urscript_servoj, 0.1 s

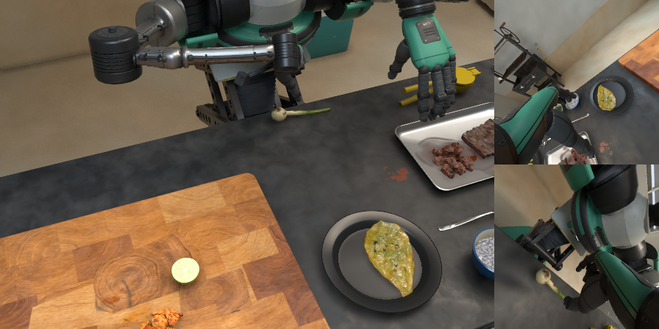R joints 125 46 -95 121 147 -79 -113, 314 -30 95, 3 40 -92, -100 8 1, 37, tips 15 11 124, 15 83 125, 6 44 74, -10 40 66, -21 39 60. L joints 130 23 -74 77 76 -97 51, 606 56 287, 0 0 -100, -100 0 0, 96, tips 15 12 123, 21 -106 124, 4 -106 125, -13 -107 122, -28 -104 102. Torso joints 136. Camera 1216 -484 935, -63 24 -74, 34 94 1
servoj([2.1773, 0.8046, -1.6657, 2.1200, 2.5719, -1.3737, -1.9714]) # right
rq_move(156) # right
set_thumb([0.015, 0.011, 0.124]) # right
set_index([0.015, 0.083, 0.125]) # right
set_middle([0.006, 0.044, 0.074]) # right
set_ring([-0.010, 0.040, 0.066]) # right
set_little([-0.021, 0.039, 0.060]) # right
servoj([2.2608, 0.3964, -1.2990, 1.3369, 1.3207, -1.6943, 0.8961]) # left
rq_move(0) # left
set_thumb([0.015, 0.012, 0.123]) # left
set_index([0.021, -0.106, 0.124]) # left
set_middle([0.004, -0.106, 0.125]) # left
set_ring([-0.013, -0.107, 0.122]) # left
set_little([-0.028, -0.104, 0.102]) # left
set_torso([0.136])

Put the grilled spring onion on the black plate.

servoj([2.1575, 0.8093, -1.6794, 2.1319, 2.5451, -1.3459, -1.9672]) # right
rq_move(164) # right
set_thumb([0.015, 0.014, 0.124]) # right
set_index([0.015, 0.080, 0.125]) # right
set_middle([0.006, 0.043, 0.074]) # right
set_ring([-0.010, 0.040, 0.065]) # right
servoj([2.2612, 0.3956, -1.2991, 1.3356, 1.3206, -1.6942, 0.8957]) # left
